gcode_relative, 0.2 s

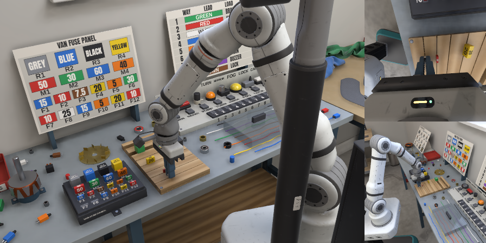R 343 317 37, -1 -1 -100, 94 34 -1, 4. Camera -521 417 725, 85 -14 -50, -20 -98 -5

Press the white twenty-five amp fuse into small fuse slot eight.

G91 G1 X-2.1 Y7.3 Z22.2 A0.0 B0.0 C0.0 S0.2
